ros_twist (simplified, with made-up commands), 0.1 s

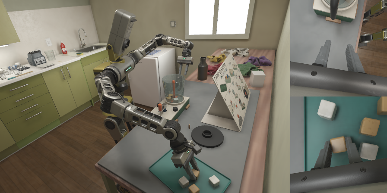R 600 -531 979, 44 -13 -89, -29 -96 0, 29. L 459 189 1127, -14 -49 -86, -96 28 0, 33. Base. Camera 620 -995 1589, -34 82 -47, 94 32 -12

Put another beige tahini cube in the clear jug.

right_twist: {linear: {x: 0.000, y: 0.001, z: 0.029}, angular: {x: 0.00, y: 0.00, z: 0.00}}
right_gripper: {position: 0.028}
left_twist: {linear: {x: 0.000, y: 0.000, z: 0.000}, angular: {x: 0.00, y: 0.00, z: 0.00}}
left_gripper: {position: 0.033}
cmd_vel: {linear: {x: 0.000, y: 0.000}, angular: {z: 0.00}}
